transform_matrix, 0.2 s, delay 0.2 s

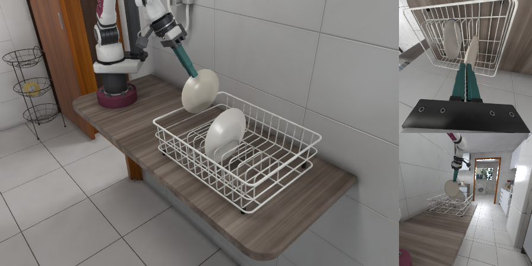R 375 365 1163, 0 48 -88, -80 -53 -29, 3. Camera 1248 443 1523, -84 -6 -54, -6 100 -1
matrix: 0.605 -0.797 0.002 0.375 -0.699 -0.530 0.480 0.365 -0.381 -0.292 -0.877 1.163; gripper: 0.003

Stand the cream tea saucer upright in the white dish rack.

matrix: 0.685 -0.724 0.078 0.416 -0.644 -0.552 0.529 0.384 -0.341 -0.413 -0.845 1.136; gripper: 0.000
